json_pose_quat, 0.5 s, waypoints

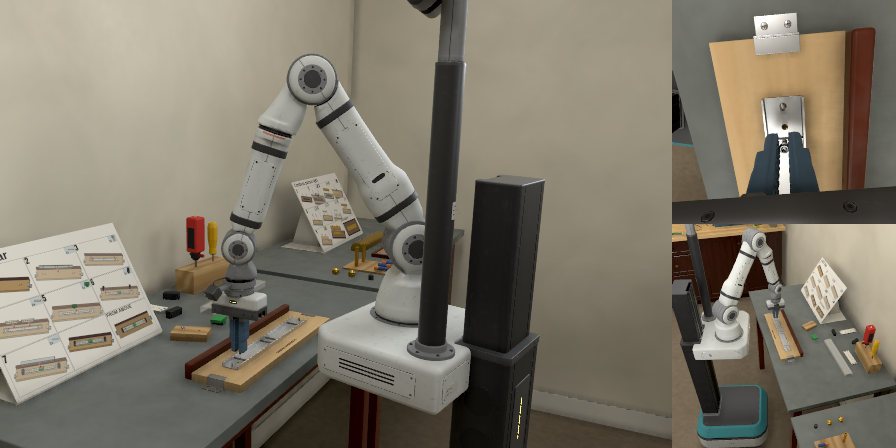R 334 243 58, 0 0 -100, 97 23 0, 8. Base. Camera -566 1136 587, 58 -79 -20, -80 -59 3
{"arm": {"position": [0.334, 0.243, 0.058], "rotation": [0.000, 0.621, 0.784, -0.002], "gripper": 0.008}, "base": [0.000, 0.000, 0.000]}

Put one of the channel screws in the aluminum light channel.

{"arm": {"position": [0.334, 0.250, 0.040], "rotation": [0.001, 0.619, 0.785, 0.000], "gripper": 0.000}}
